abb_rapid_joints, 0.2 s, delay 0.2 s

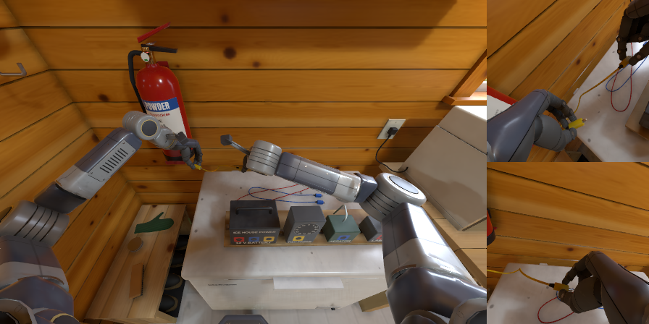R joints 21 77 -79 98 35 -86 100, 560 -6 262, 20 33 -92, 93 -37 7, 0, tips 15 36 124, 18 58 126, 7 45 62, -10 43 56, -22 42 51. L joints 45 77 -69 81 76 -73 8, 584 182 257, -11 -10 -99, -90 44 5, 6, tips 15 -35 124, 25 -57 126, 5 -56 124, -10 -43 55, -22 -42 51. Torso joints 672. Base. Head 0 42. Camera 119 1 690, 74 0 -67, 0 -100 0
T_ROB_R: MoveAbsJ [21.1,76.8,-78.7,98.1,34.9,-85.6,99.8], vmax, fine, tool0;
T_ROB_R: g_MoveTo 0.4;
T_ROB_R: Set_thumb [15.5,36.2,123.9];
T_ROB_R: Set_index [18.1,58.2,125.6];
T_ROB_R: Set_middle [6.5,45.0,62.4];
T_ROB_R: Set_ring [-9.8,42.6,55.7];
T_ROB_R: Set_little [-21.9,41.6,50.9];
T_ROB_L: MoveAbsJ [44.8,77.2,-69.0,81.0,76.5,-73.3,8.1], vmax, fine, tool0;
T_ROB_L: g_MoveTo 5.8;
T_ROB_L: Set_thumb [14.8,-35.5,124.0];
T_ROB_L: Set_index [24.6,-56.9,125.6];
T_ROB_L: Set_middle [4.6,-55.6,124.2];
T_ROB_L: Set_ring [-10.0,-43.3,55.5];
T_ROB_L: Set_little [-21.8,-41.7,50.6];
Set_torso [672.3];
Set_base [0.0,0.0,0.0];
Set_head [-0.1,42.0];

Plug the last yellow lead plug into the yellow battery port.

T_ROB_R: MoveAbsJ [27.1,80.8,-74.0,111.9,39.6,-88.7,97.5], vmax, fine, tool0;
T_ROB_R: g_MoveTo 0.0;
T_ROB_R: Set_thumb [17.4,53.5,117.1];
T_ROB_R: Set_index [19.4,40.3,118.5];
T_ROB_R: Set_middle [6.5,45.0,62.2];
T_ROB_R: Set_ring [-9.9,42.8,55.4];
T_ROB_R: Set_little [-21.4,41.2,51.6];
T_ROB_L: MoveAbsJ [46.0,84.3,-64.0,81.1,81.0,-81.0,13.8], vmax, fine, tool0;
T_ROB_L: g_MoveTo 0.0;
T_ROB_L: Set_thumb [18.4,-62.8,111.7];
T_ROB_L: Set_index [20.9,-41.6,119.3];
T_ROB_L: Set_middle [4.9,-44.6,118.1];
T_ROB_L: Set_ring [-10.4,-42.7,55.6];
T_ROB_L: Set_little [-21.3,-41.3,51.5];
Set_torso [670.3];
Set_head [0.0,41.9];
